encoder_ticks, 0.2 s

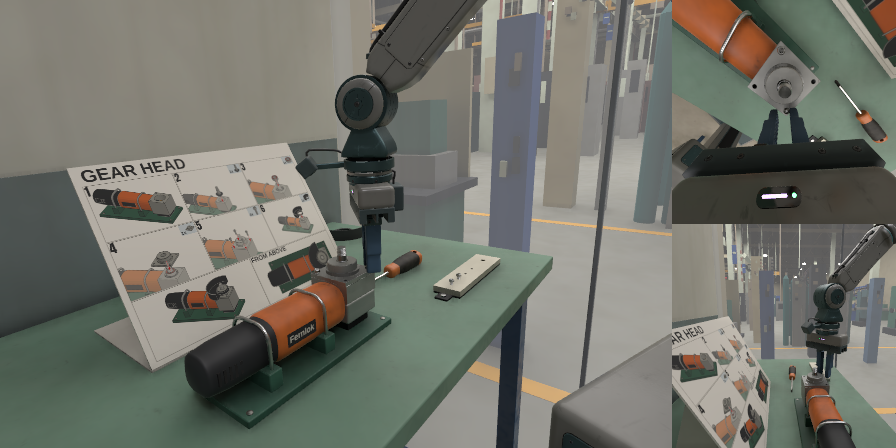R joints -14 23 17 114 -11 43 -27, 463 207 104, 2 -1 -100, 91 -42 3, 16. Torso joints 519. Base. Camera -13 522 313, 85 -46 -25, -49 -87 -6
1892,2311,2243,3349,1917,2537,1736,16,519,0,0,2048

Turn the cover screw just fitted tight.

1893,2310,2253,3354,1931,2546,1729,12,518,0,0,2048
